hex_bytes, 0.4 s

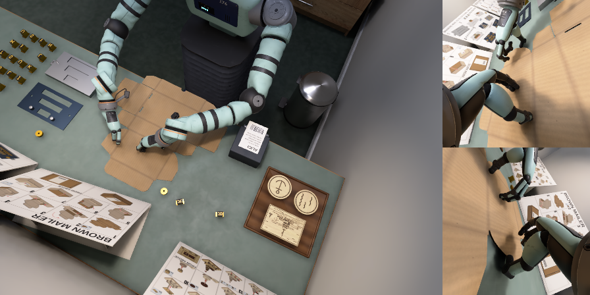R -321 1010 404, -18 92 -34, 39 -25 -89, 32, tips 12 9 91, 13 70 91, 5 37 62. L -178 1007 366, -1 100 0, 99 1 13, 54, tips 11 -4 104, 17 -68 105, 4 -73 105. Base. Camera 1022, 8 93 35, 100 -8 0

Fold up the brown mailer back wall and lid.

7D88127D880F730929A1A8008008008008008008008008008008008008008008004EE800800800800800800800800800800800800
